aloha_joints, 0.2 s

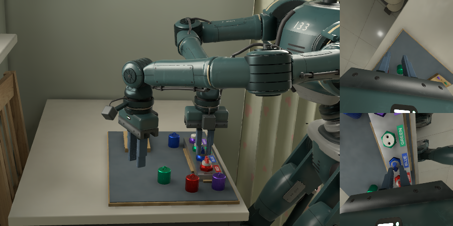R joints 83 8 -101 102 -99 80 6, 345 42 64, 0 -1 -100, -100 1 0, 17. L joints 94 36 -105 80 -84 79 -113, 541 210 116, 0 0 -100, 41 -91 0, 31. Torso joints 351. Base. Camera 625 1305 622, -13 -93 -33, -99 12 5
[1.649, 0.628, -1.829, 1.395, -1.470, 1.373, -1.968, 0.28, 1.457, 0.136, -1.759, 1.786, -1.722, 1.405, 0.109, 0.15, 0.351, 0.000, 0.000, 0.000]

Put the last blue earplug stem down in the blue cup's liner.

[1.649, 0.628, -1.829, 1.395, -1.470, 1.374, -1.968, 0.28, 1.462, 0.136, -1.754, 1.789, -1.715, 1.410, 0.110, 0.23, 0.350, 0.000, 0.000, 0.000]
